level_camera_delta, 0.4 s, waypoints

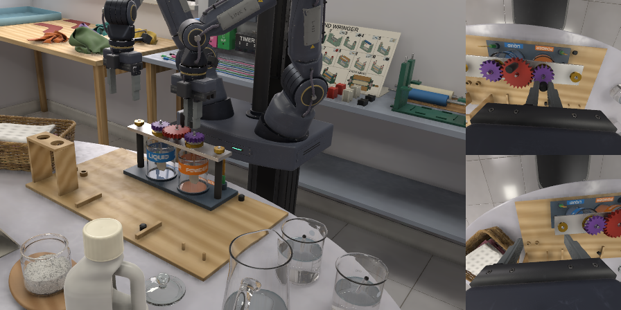R -292 413 1338, 0 100 0, 81 0 -59, 85. L -84 436 1178, 0 100 0, 81 0 -59, 16. Base. Camera 1385, 2 41 91, 100 -5 0

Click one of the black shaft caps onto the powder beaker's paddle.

L500499502501500500484 B500500500
